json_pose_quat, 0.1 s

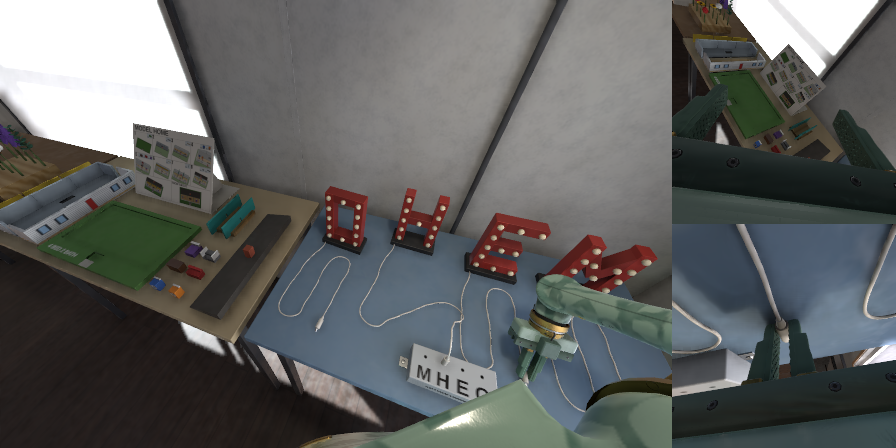R 140 -511 17, -43 33 -84, -61 -79 0, 11. L 363 445 615, 95 10 -29, 18 -96 23, 110. Base. Head -17 44. Camera 108 -24 686, 68 -21 -70, -29 -96 0
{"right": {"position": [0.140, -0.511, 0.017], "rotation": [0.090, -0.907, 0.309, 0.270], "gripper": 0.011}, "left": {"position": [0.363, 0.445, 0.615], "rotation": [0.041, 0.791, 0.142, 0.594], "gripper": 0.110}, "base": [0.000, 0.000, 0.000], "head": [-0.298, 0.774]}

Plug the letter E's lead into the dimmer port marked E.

{"right": {"position": [0.140, -0.513, 0.045], "rotation": [0.083, -0.913, 0.307, 0.255], "gripper": 0.000}, "left": {"position": [0.362, 0.445, 0.616]}, "head": [-0.296, 0.774]}
